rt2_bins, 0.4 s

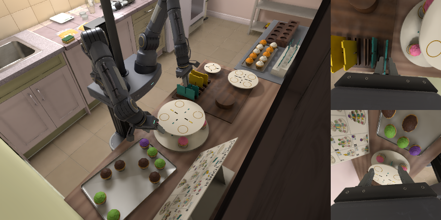R 514 -325 224, 20 41 -89, -92 -24 -32, 69. L 408 114 141, 18 0 -98, 2 -100 1, 13. Base. Camera 920 -751 988, -42 53 -73, 81 58 -4

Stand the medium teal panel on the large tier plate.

0 138 118 101 89 125 170 96 128 128 128 128 128 128 225 128 128 128
